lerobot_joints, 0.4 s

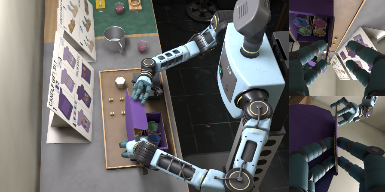R joints 2 29 -23 106 125 -45 -117, 450 -26 210, 31 94 15, -45 0 90, 0, tips 18 -9 129, 19 6 127, -19 7 128, -19 -8 128. L joints 82 68 -86 104 116 -58 -142, 492 186 219, 14 -63 -76, 98 20 2, 31, tips 18 24 131, 19 -24 131, -19 -24 131, -19 24 131. Torso joints 751. Base. Camera 588 1081 1663, -9 -61 -79, -99 11 2
{"right_j1.pos": 1.7, "right_j2.pos": 29.4, "right_j3.pos": -22.5, "right_j4.pos": 106.0, "right_j5.pos": 125.3, "right_j6.pos": -44.5, "right_j7.pos": -117.1, "right_grip.pos": 0, "right_thumb_x.pos": 18.4, "right_thumb_y.pos": -9.1, "right_thumb_z.pos": 128.5, "right_index_x.pos": 18.6, "right_index_y.pos": 6.0, "right_index_z.pos": 127.3, "right_middle_x.pos": -18.6, "right_middle_y.pos": 6.9, "right_middle_z.pos": 127.7, "right_ring_x.pos": -18.6, "right_ring_y.pos": -7.9, "right_ring_z.pos": 128.3, "left_j1.pos": 82.4, "left_j2.pos": 68.4, "left_j3.pos": -86.5, "left_j4.pos": 104.4, "left_j5.pos": 116.2, "left_j6.pos": -58.4, "left_j7.pos": -141.9, "left_grip.pos": 28, "left_thumb_x.pos": 18.3, "left_thumb_y.pos": 23.6, "left_thumb_z.pos": 131.1, "left_index_x.pos": 18.6, "left_index_y.pos": -24.0, "left_index_z.pos": 131.1, "left_middle_x.pos": -18.6, "left_middle_y.pos": -23.9, "left_middle_z.pos": 130.9, "left_ring_x.pos": -18.6, "left_ring_y.pos": 23.6, "left_ring_z.pos": 130.7, "t1.pos": 751.2, "forward.pos": 0.0, "left.pos": 0.0, "turn_left.pos": 0.0}

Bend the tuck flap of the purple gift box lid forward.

{"right_j1.pos": 7.2, "right_j2.pos": 41.3, "right_j3.pos": -30.1, "right_j4.pos": 114.0, "right_j5.pos": 123.0, "right_j6.pos": -32.1, "right_j7.pos": -86.0, "right_grip.pos": 3, "right_thumb_x.pos": 18.4, "right_thumb_y.pos": -12.2, "right_thumb_z.pos": 128.6, "right_index_x.pos": 18.6, "right_index_y.pos": 9.3, "right_index_z.pos": 127.5, "right_middle_x.pos": -18.6, "right_middle_y.pos": 10.2, "right_middle_z.pos": 127.8, "right_ring_x.pos": -18.6, "right_ring_y.pos": -11.3, "right_ring_z.pos": 128.4, "left_j1.pos": 82.3, "left_j2.pos": 68.3, "left_j3.pos": -86.5, "left_j4.pos": 104.3, "left_j5.pos": 116.2, "left_j6.pos": -58.4, "left_j7.pos": -142.0, "left_grip.pos": 28, "left_thumb_x.pos": 18.3, "left_thumb_y.pos": 23.3, "left_thumb_z.pos": 130.7, "left_index_x.pos": 18.6, "left_index_y.pos": -24.3, "left_index_z.pos": 130.5, "left_middle_x.pos": -18.6, "left_middle_y.pos": -24.2, "left_middle_z.pos": 131.0, "left_ring_x.pos": -18.6, "left_ring_y.pos": 23.9, "left_ring_z.pos": 130.7, "t1.pos": 751.6, "forward.pos": -0.1, "left.pos": 0.1, "turn_left.pos": 0.0}
